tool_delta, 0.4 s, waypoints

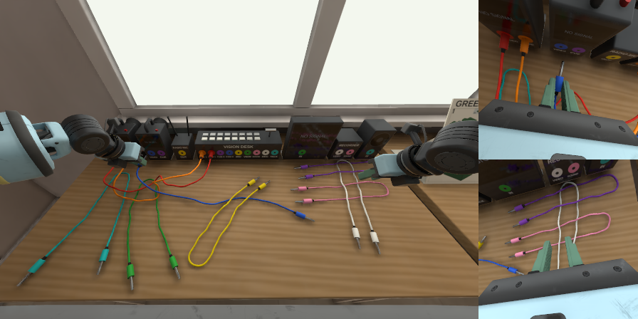R 385 375 298, -1 91 42, 100 1 1, 27. L -353 418 393, 2 91 42, 100 -1 -4, 13. Base. Head 0 46. Camera 502, 0 72 70, 100 0 0

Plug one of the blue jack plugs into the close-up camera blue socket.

R500500500 L512496531503500495487 B500500500
